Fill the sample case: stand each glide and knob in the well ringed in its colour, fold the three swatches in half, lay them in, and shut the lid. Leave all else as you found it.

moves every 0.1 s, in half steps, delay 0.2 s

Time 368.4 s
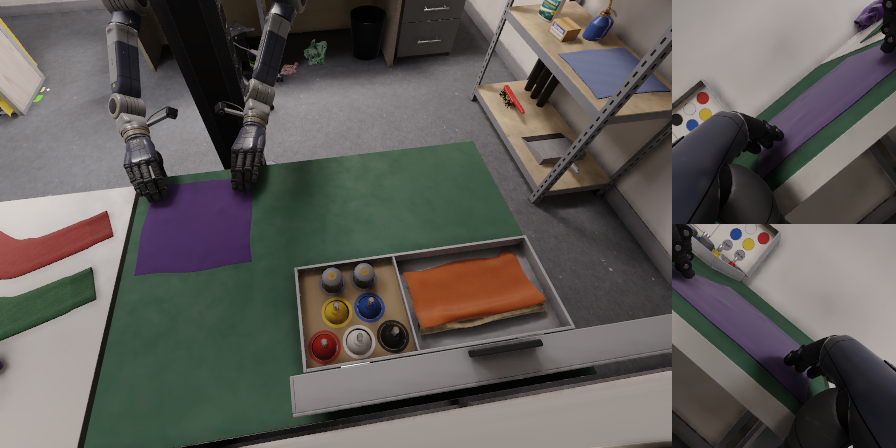C558 R388665379525582448535443426096t515487623i521605625m504607625r487607622l472603603e360599490 L439665387495582442507558581096t515512623i521395624m504394625r487393622l472395602e467602502

R500508500 L500510500
R500508500 L500510500
R500510500 L500510500
R500510500 L498512500502500500500
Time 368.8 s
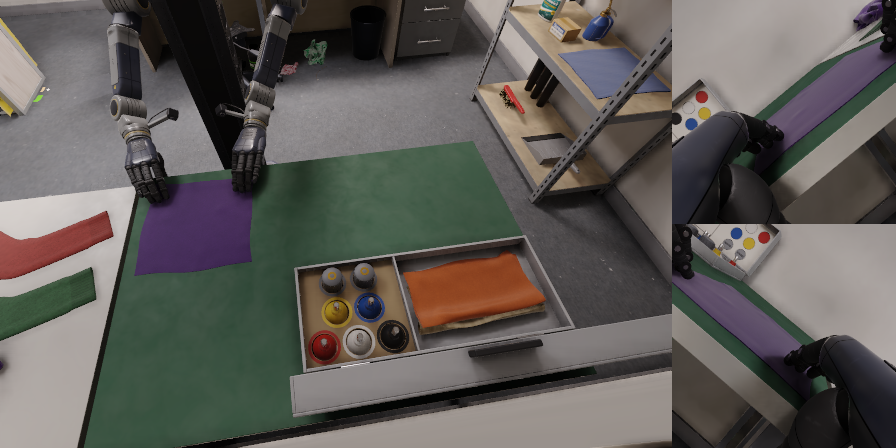C558 R388666379525582448535442426096t515487623i521605624m504607625r487607622l472603603e360600489 L439666387495581442507558581096t515512623i521394624m504393625r487393622l472395602e467603501

R500510500 L498514498m500502501
Rm501498501 L500512498
R500510498m501497501 Li500502501
L500510500i500503501m500504501
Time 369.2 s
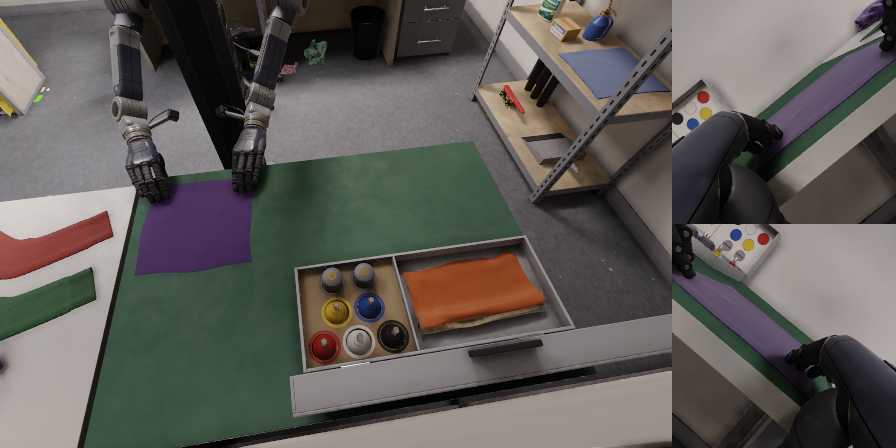C558 R388666380525581447534441427096t515487623i521607624m503609625r487607622l472603603e361600489 L439667387495581441507559580096t515512623i521392623m504391625r487393622l472395602e468604501

R500510502m501496501 L499512504m500505501
R499510506i500498500 L499512508i500504501
R498510512m501495501 L498512514m500506502
R498510516504500503500i500497501m501494502 L497512520i500506502m501508502r500501500
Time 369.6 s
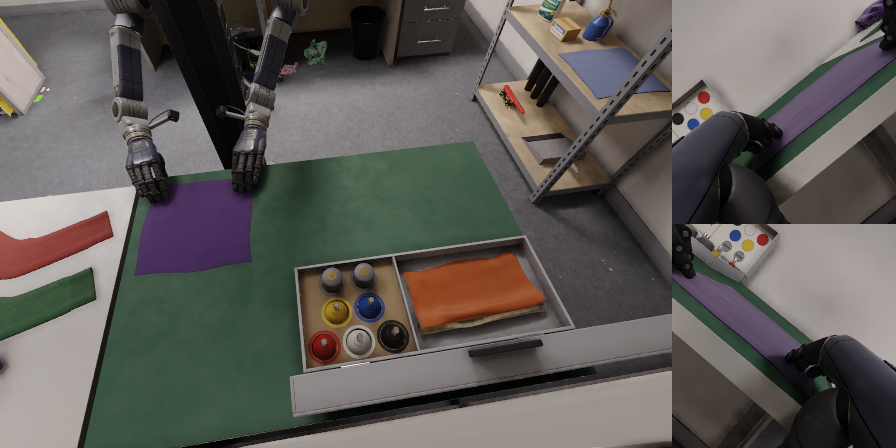C558 R388667380525581447534441427096t515487623i521607623m504609625r487607622l472603603e362600489 L439667387495581441507559580096t515512623i521391623m504390624r487392621l472395602e468603501

R497510520m501493502 L497510524r500502500
R497510522 L494510525i499508503m501511502
R497510524i501496501m501491501 L494512525i499508503m500513502
R497512524i501495502m501490501 L495512523i500509503m500513502r500502501
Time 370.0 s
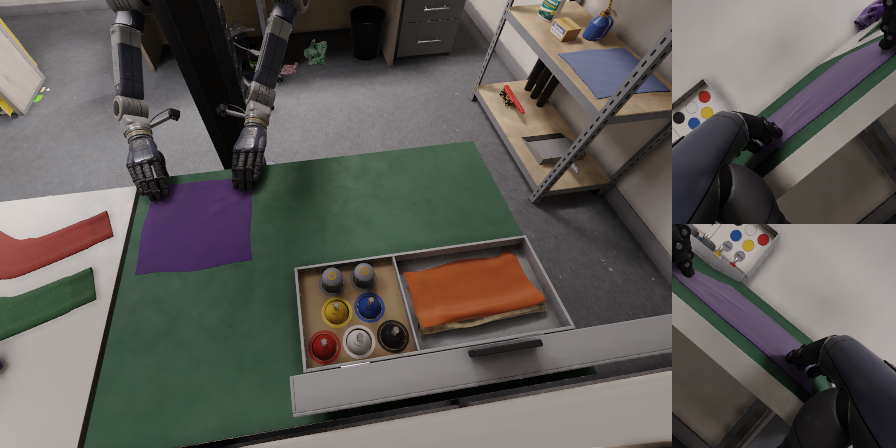C558 R387667382525581447534441427096t515487623i521608623m504610625r487607622l472603603e363599490 L439667390495581441507559580096t515512623i521391623m504388624r487392621l472395602e469602502

R497512522r501499500 L497512524m500514502
R497510522i501494502m501489502 L496514526i500510503m501515502r500502501
R497510524i501493502 L496514528i500510503r500502501
R497512524i501493502m501488502r500498500 L494514529i500510503m501516502
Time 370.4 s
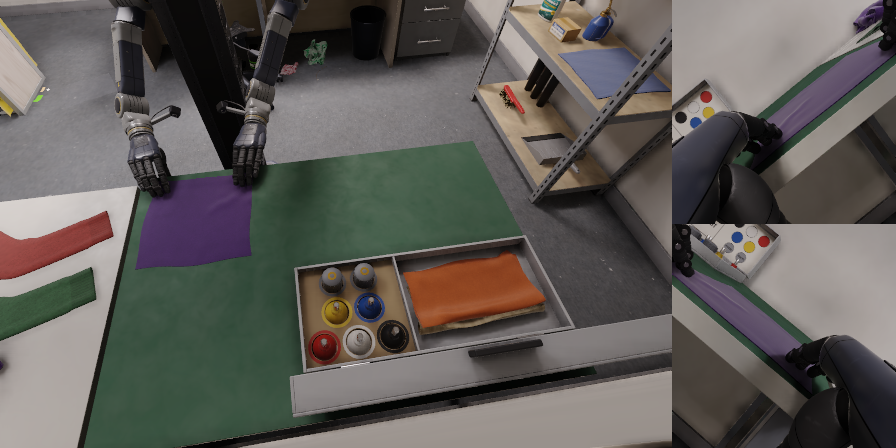C558 R387667385525581447534441427096t515487623i521608623m504610625r488608621l472603603e364596492 L438667393495580441506560580096t515512623i521392623m504390624r487393621l472395602e469600504

R497512524i501493502m501488501r500499500 L494514529i500510503m501516503
R497512524r499500500 L494514527i500511503m501517503r500502500
R496512526i500493502m500487501 L496514528
R496512526i500493502m500488502 L496514530m501517502
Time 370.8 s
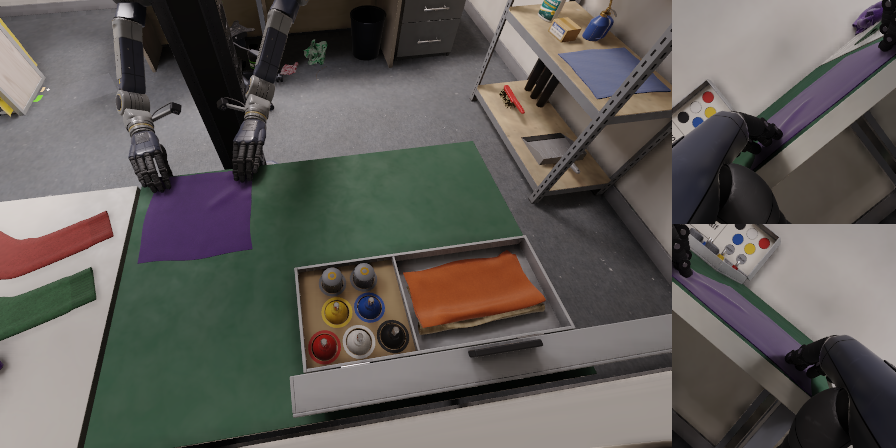C558 R387667388525580446534441427096t515487623i521607624m504608625r488606621l472603603e364595493 L438667396496580440506560580096t515512623i521393623m504390625r487393622l472395602e470599505

R497512524i501493502m500488502 L494514529i501511503m501518502
R497512524i501493502 L494514529i500512503
R497512524i501493502 L494514527i500513503
R495512521 L495514523i500514503m501518501r500499500
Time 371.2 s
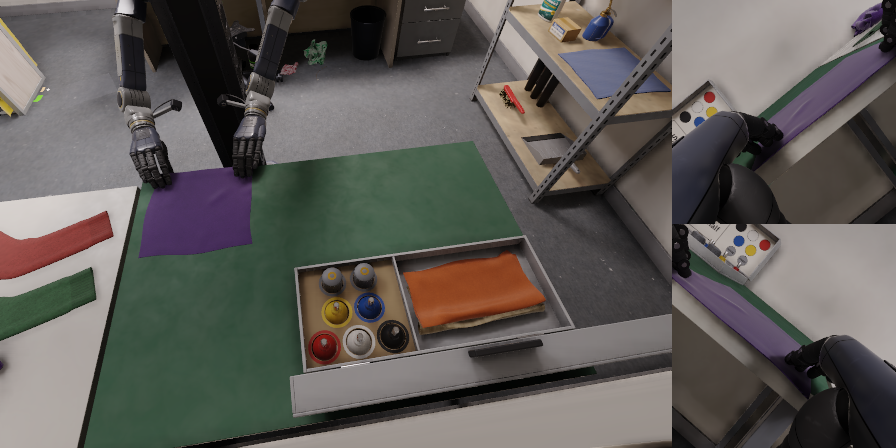C558 R386667391525580446534441427096t515488623i521606624m504607625r487607621l472603603e365593495 L437667400495580440506560580096t515512623i521394624m504392625r487394622l472395602e470597507

R495512518i501494501 L497516520m501518501
Ri501495501 L497516520i500513503
R498512512i501496501
Ri501496501 L496514516m500517501
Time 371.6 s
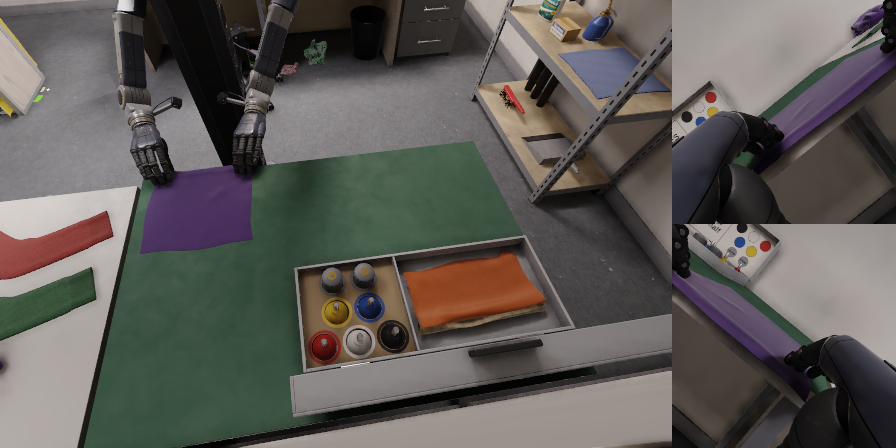C558 R386666393525580446534441427096t515488623i521605624m504607625r487607621l472603603e366591496 L437667402495580440506560580096t515512623i521396624m504394625r487393622l472395602e471595508

Ri501497500m500488501
hold
Ri501498500
Lm500515501
Ri501499500
hold
R499510510i502500500m500488502 L498514512m501515502
R499504506 L499508508m501514502
R500496502i502500499 L499500506
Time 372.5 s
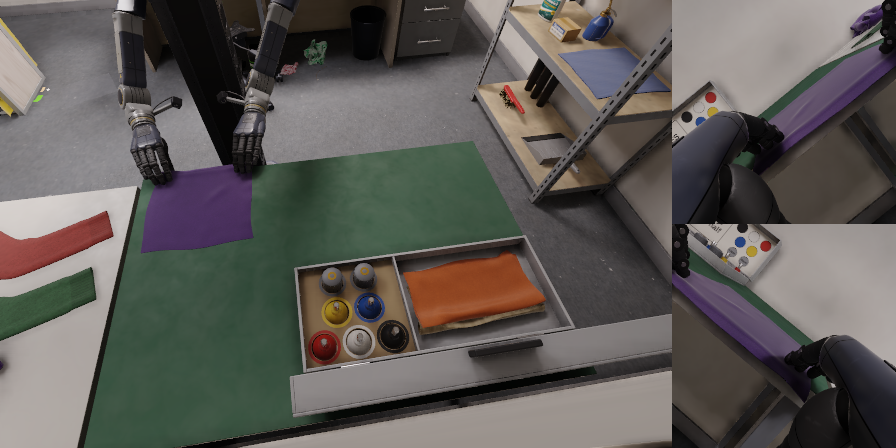C558 R386666394525581446534441427096t515488623i521606624m504607625r487607621l472603603e366591496 L437666402495580440506560580096t515512623i521397624m504395625r487393622l472395602e471595508

R500490500i501501499 L499496504
R500486500i500504498 L498492502m500510501
R498482498i499504499m500495500 L498488500m500506500
R500482498m500499499 L500484498m500502500
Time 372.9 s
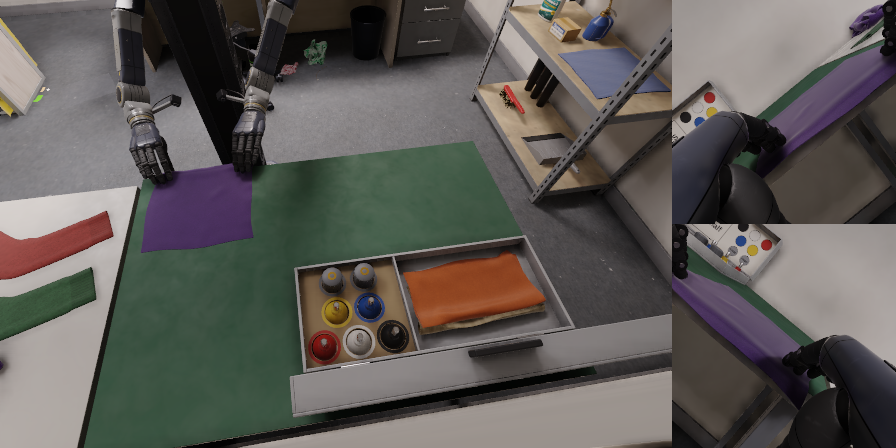C558 R386665394525581447535442426096t515488623i522603625m504601627r487607621l472603603e365590497 L437665402495581441507559581096t515512623i521402626m504400627r487393622l472395602e470594509

R500488498i499502499m500507499 Li500499500m500495499
Rm500509499 L500496498i500489498m500490499
Rm500508499 Li500487497m500490499
Lm500493499
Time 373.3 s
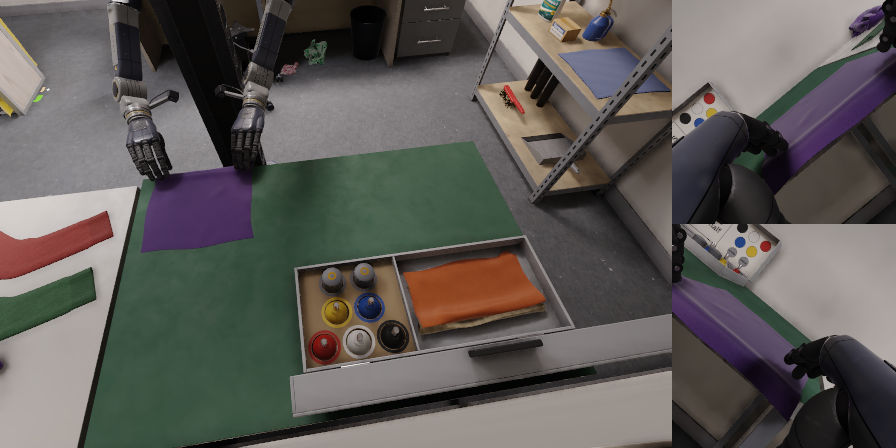C558 R386662393524582448535443426096t515488623i521606624m504600626r487607621l472603603e363588498 L437662402495582443507557582093t515512623i521406627m504403626r487393622l472395602e469592510

hold
R500502500t500512502i500489502m500493500r500493500l500495503 Lt500488502i500510501m500506500r500507500l500505503
R502502500496500497500t500517501i500483501m500488500r500488500l500490505 L498502500496500499500t500483501i500516501m500512500r500512500l500509505
R504502501492500497500t500515501m500488500r500488500l500490505e505504497 L496502499492500501500t500485501i500514501m500512500r500512500l500509504
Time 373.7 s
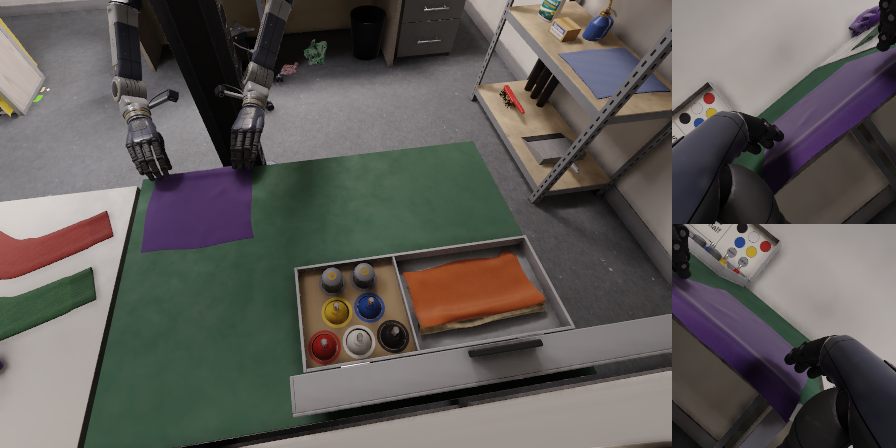C558 R386662393524582448535443426096t515488623i521606624m504606625r487607621l472603603e363588498 L437662402495582443507557582096t515512623i521395624m504394625r487393622l472395602e469592510

R504504501490500497500t500511500i500489500m500488500r500488500l500489503e501508496 L496502499490500501500t500490500i500511500m500512500r500512500l501510504
R506506501489500494500t500513500i500487500m500488500r500488500l500489502 L496502499488500500500t500487500i500511500m500512500r500512500l501508503
R506504501489500494500i500493500m500488500r500488500l500493501e501510492 L496502499488500502500t500494500i500510500m500512500r500512500l500510502
R504502499489500494500t500504500i500495500m500494500r500494500l500495500 L496502497488500502500t500496500i500505500m500510500r500506500l500507501
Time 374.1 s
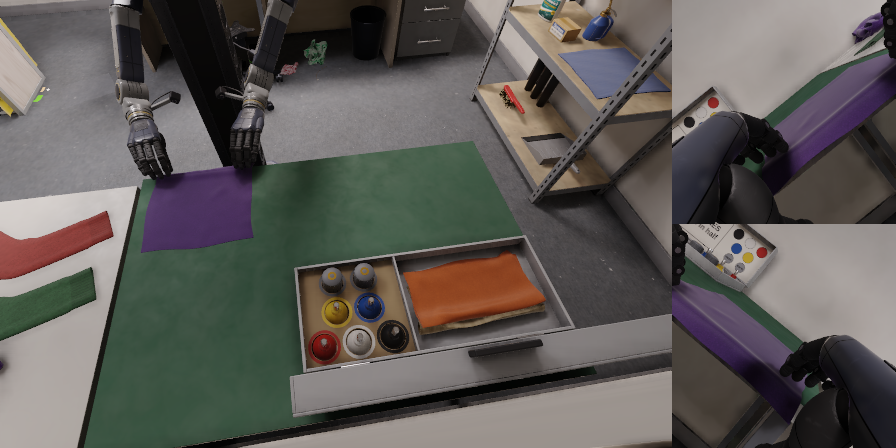C558 R387662393526578443533438429065t515507625i521586625m504589625r487590622l473588609e364590497 L436662402495578438507562578066t515493625i521415626m504410625r488410622l472408608e472594509

R504504499489500494500t500502500i500497500m500495500r500495500l500496500e495512491 L497504495488500500500t500497500i500503500m500505500r500505500
R504504499489500494500t500506500i500496500m500498500r500496500 L496504497488500500500m500503500r500504500l500503499
R504504499489500494500t500499500i500499500r500498500 L498502498488500500500t500501500m500501500r500504500l500504500
R503502496489500494500t500509499i500495500m500497500r500494500l500495500 L499502496488500500500t500495499i500505499m500503499r500508500l500509500
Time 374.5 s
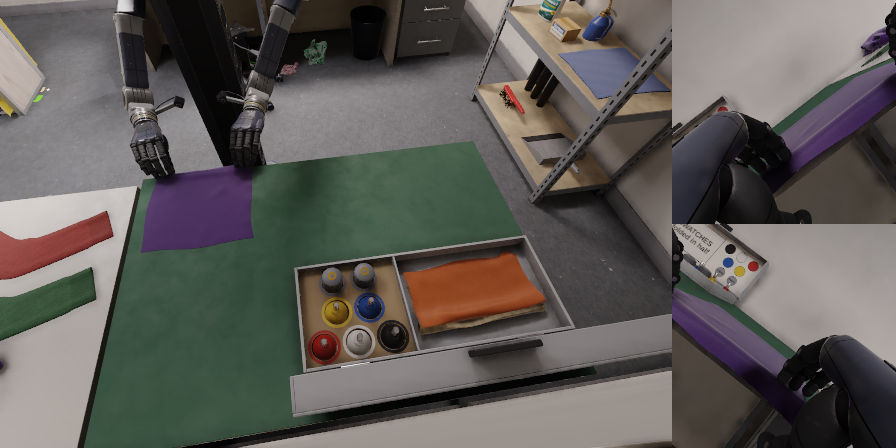C558 R388662393530572437530430435049t515515625i521578625m504580625r487580622l472580609e364592495 L436663401494572431506570572049t515486625i521422626m504421626r488420622l473417610e473597506

R503502496489500494500t500499500i500501500m500498500r500499500l500499500e493516491 L499502494488500502500t500498500i500500499m500501500r500501500l500501500
R503502496489500494500l500501500 L499502494488500502500i500499500r500498500
R503504496489500494500r500502500e488516488 L499500494486500500500
R503502494489500494500 L499500494486500500500
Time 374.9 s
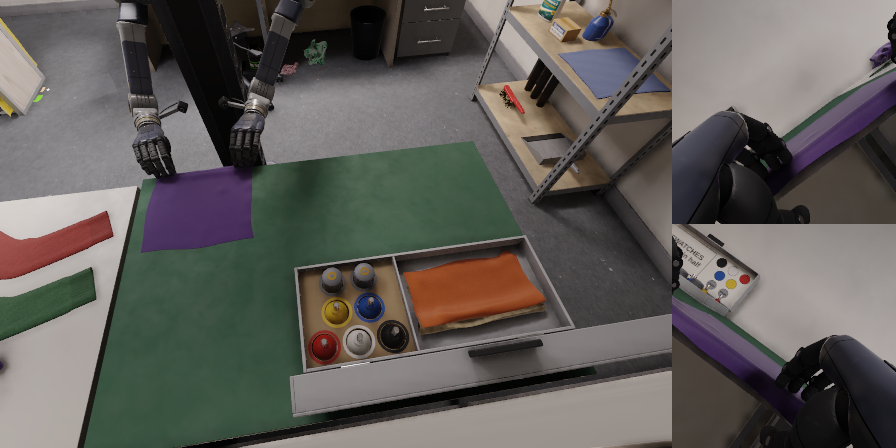C558 R389662392532565431527424441040t515521624i521575625m504577625r487575622l472577609e364594493 L435663400494566425506575566043t515483624i521425625m504424625r488426622l472423609e474599504

R503502494489500494500 L499502494488500502500
R501502494489500494500 L501504492488500502500
R499502492488500496500 L501504490488500500500
R499502490488500496500 L502502488488500500500
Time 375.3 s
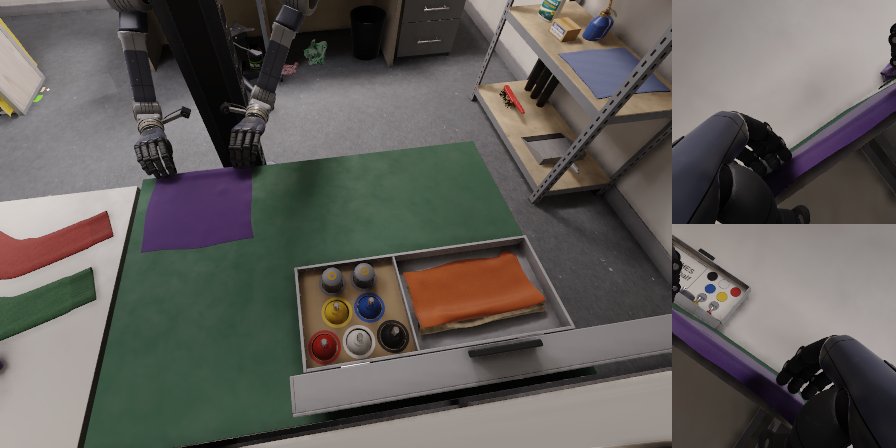C558 R390663391535557425524418449046t515517625i521577625m504577625r487577622l472579609e363599490 L435662398493557418505582556045t515483625i521423625m504423625r488423622l472420609e474604499

R500500486491500495500 L502498484490500501500
R503498482493500495500 L503498482492500501500
R503498482494500497500 L502498484494500501500
R500500486496500499500 L502498488
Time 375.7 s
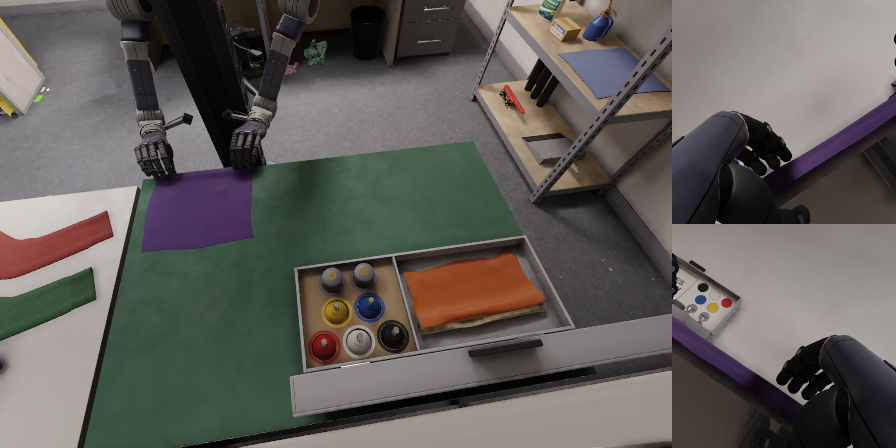C558 R390663389537550422521413455046t515517625i521577625m504577625r487577622l472579609e363602487 L436662396493550414504587550045t515483625i521423625m504423625r488423622l472420609e474606496

L501500494498500500500
R500500500
hold
hold
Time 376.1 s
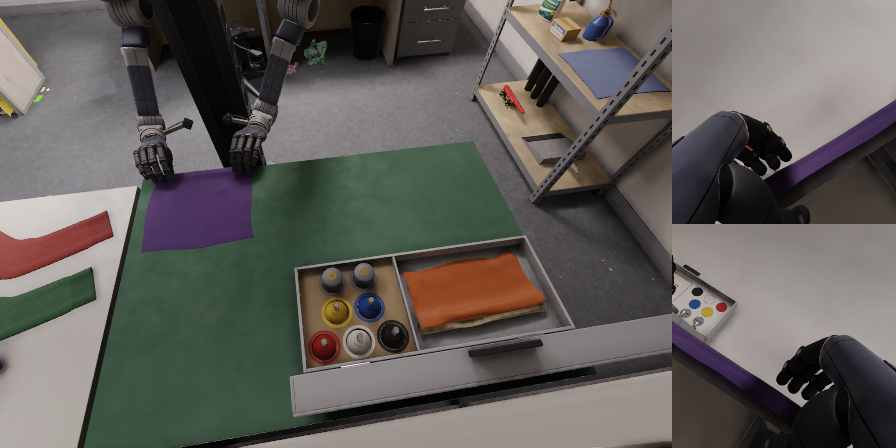C558 R390662386537547420520412457046t515517625i521577625m504577625r487577622l472579609e363604485 L436662393492547412504588547045t515483625i521423625m504423625r488423622l472420609e474608494

R500496500 L500496500
R500492502 L500492502
R500488502 L500488502
R500486502 L500486502
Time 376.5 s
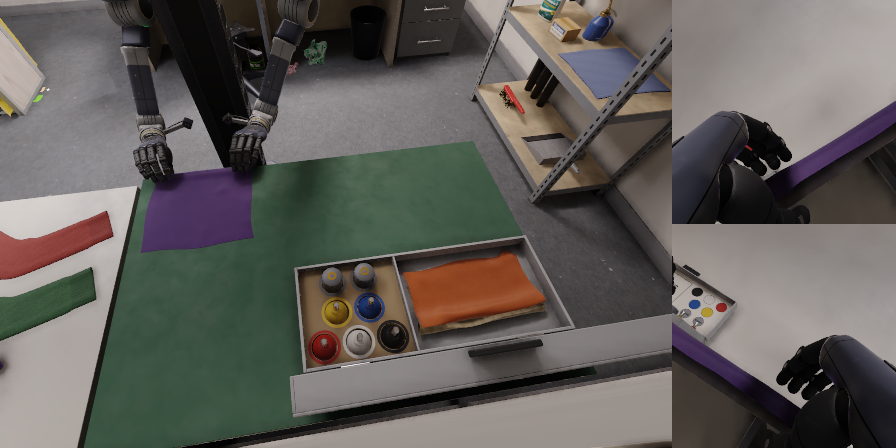C558 R390662386537547420520412457046t515517625i521577625m504577625r487577622l472579609e363604485 L436662393492547412504588547045t515483625i521423625m504423625r488423622l472420609e474608494

R500486502 L500486502
R500484502 L500486502
R498486502 L500484502
R498486502 L500484502
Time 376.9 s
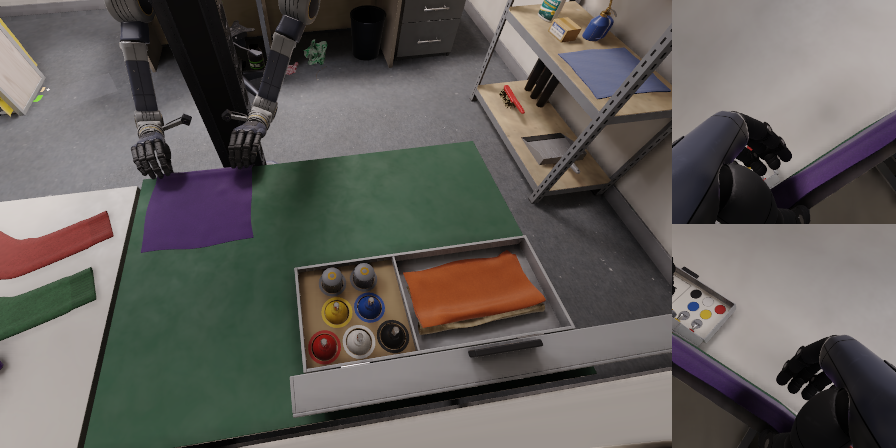C558 R390659387537547420520412457046t515517625i521577625m504577625r487577622l472579609e362602487 L436659394493547412504588547045t515483625i521423625m504423625r488423622l472420609e474606496

R499486504 L500484502
R499484504 L499486504e509494505
R500486502 L500488502
R500488500 L498490502
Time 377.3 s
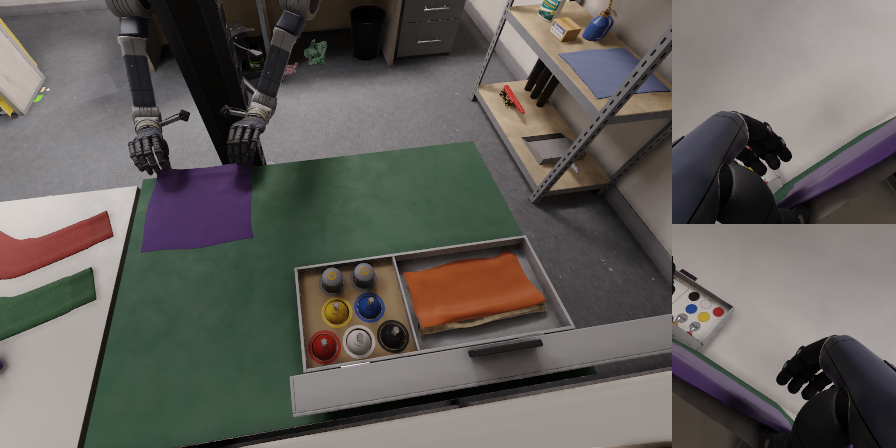C558 R390655387537547420520412457046t515517625i521577625m504577625r487577622l472579609e362600489 L436655394493547412504588547045t515483625i521423625m504423625r488423622l472420609e475604498

R500492500 L500492500
R500494500 L500494500
hold
hold
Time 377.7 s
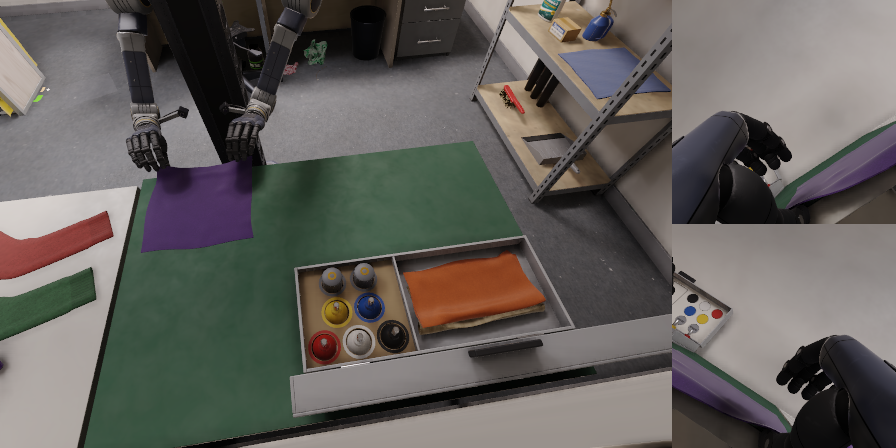C558 R390653388537547420520412457046t515517625i521577625m504577625r487577622l472579609e362598490 L436653395493547412504588547045t515483625i521423625m504423625r488423622l472420609e476603499

hold
R498504502t500506500i500495500m500495500r500495500l500496500 L500502502t500494500i500505500m500505500r500505500l500505500
R497506504 L499506504
R497506504t500506500i500495500m500495500r500495500l500496500 L499506504i500505500m500505500r500505500l500505500
R498506502t500505500i500495500m500495500r500495500l500496500 L500506502t500495500i500505500m500505500r500505500l500505500
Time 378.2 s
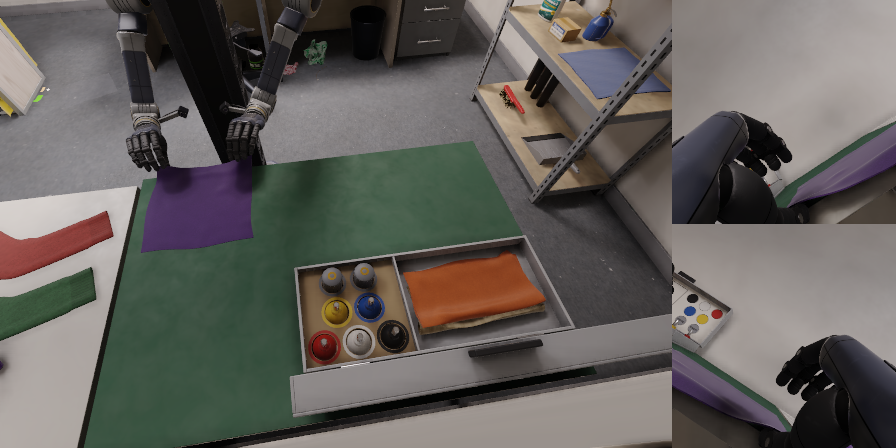C558 R390653388537547420520412457040t515520625i521575625m504574625r487575622l472577610e362598490 L436653395492547412504588547040t515480625i521426625m504426626r488425622l472423609e476603499

R498504502t500505500i500495500m500495500r500495500l500496500 L500504502t500495500i500505500m500505500r500505500l500505500
R500504502t500505500i500495500m500495500r500495500l500495500 L500504502t500495500i500505500m500505500r500505500l500505500
R500504502t500505500i500495500m500495500r500495500l500495500 L500504502t499495500i500505500m500505500r500506500l500505500
R498504502t500505500i500495500m500495500r500495500l500495500 L500504502t499495500i500505500m500505500r500505500l500505500
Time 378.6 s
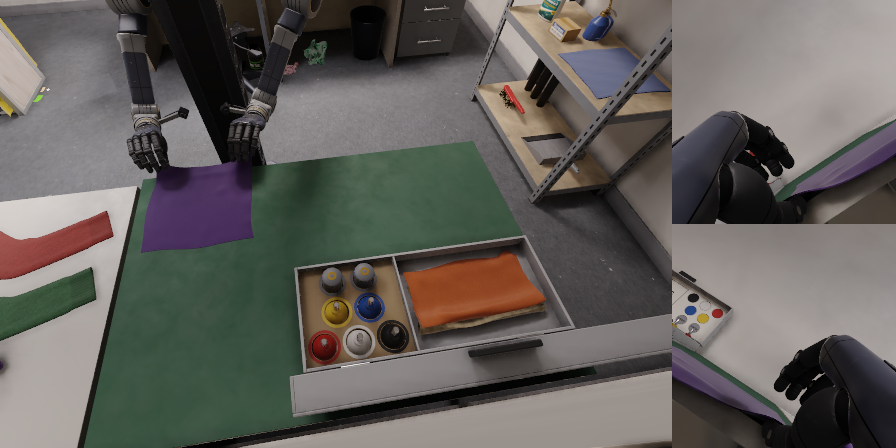C558 R390654388537547420520412457027t515526625i521568625m504568625r487568622l472572609e362599490 L436654396492547412504588547027t516474625i521432625m504432625r488432622l472430609e476603499

R498504502t500505500i500495500m500495500r500495500l501494500 L500504502t500495500i500505500m500505500r500506500l500505500
R498504502t500505500i500495500m500495500r500495500l501494500 L500504502t500495500i500505500m500505500r500506500l500505500
R500504502t500505500i500495500m500495500r500495500l500494500 L500504502t500494500i500505500m500505500r500506500l500505500
R500506502t500506500i500495500m500495500r500495500l500494500 L500506502t500494500i500505500m500506500r500506500l500505500
